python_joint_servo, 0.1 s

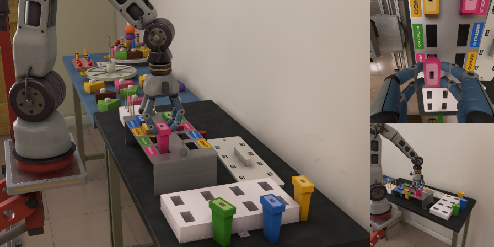R joints 23 2 136 0 41 -23, 592 -135 164, 0 -1 -100, 100 0 0, 28, tips 18 -23 146, 18 22 146, -18 22 146, -18 -23 146. Torso joints 413. Camera 222 -1509 698, 28 89 -35, 95 -31 -1
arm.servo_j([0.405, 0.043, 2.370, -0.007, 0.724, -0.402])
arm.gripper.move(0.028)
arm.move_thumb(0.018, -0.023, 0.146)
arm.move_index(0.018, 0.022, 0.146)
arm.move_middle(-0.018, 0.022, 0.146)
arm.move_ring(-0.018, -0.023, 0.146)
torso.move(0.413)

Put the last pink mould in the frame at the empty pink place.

arm.servo_j([0.405, 0.107, 2.408, -0.008, 0.620, -0.401])
arm.gripper.move(0.014)
arm.move_thumb(0.018, -0.010, 0.142)
arm.move_index(0.018, 0.003, 0.139)
arm.move_middle(-0.018, 0.003, 0.140)
arm.move_ring(-0.018, -0.005, 0.140)
